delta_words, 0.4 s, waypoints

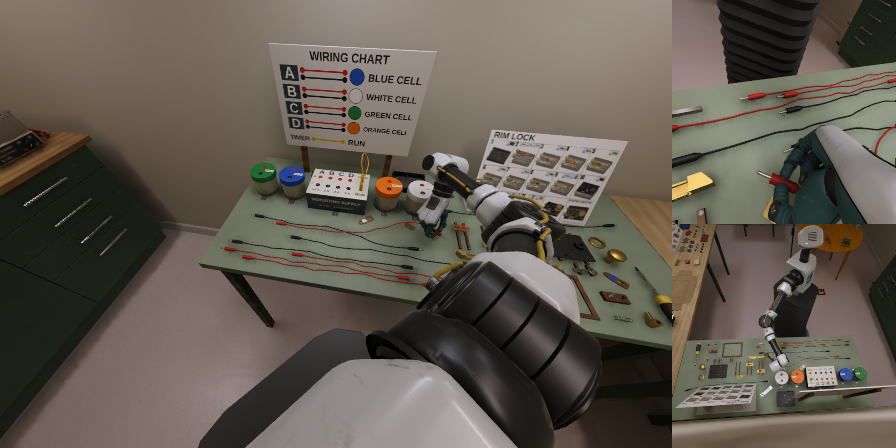R 342 612 460, 33 93 -18, -80 18 -57, 0, tips 18 33 107, 19 53 109, 7 45 63, -10 42 56, -22 41 51. Base. Head -38 50. Camera 657, 0 77 64, 100 0 0

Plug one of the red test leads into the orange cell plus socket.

R left 30 up 51 away 58 tipaway 19 cw 7 tipright 22 close 1t499511493i504482486m500500500r501500501l501499501 B500500500
